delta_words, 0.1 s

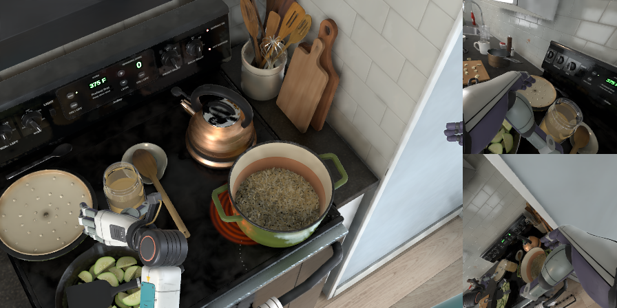R 464 917 630, -95 29 -13, -4 30 95, 93, tips 15 -10 122, 21 103 119, 4 105 123, -13 105 119, -28 101 98. L -226 1131 609, -7 61 79, 100 -1 10, 93, tips 15 25 115, 21 -118 110, 4 -120 114, -13 -120 110, -29 -115 87. Camera 1330, 2 84 55, 100 -2 0

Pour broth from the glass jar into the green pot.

R right 0 L left 2 down 16 away 7 tipnear 1 ccw 1t500500500i500500500m500500500r500500500l500500500
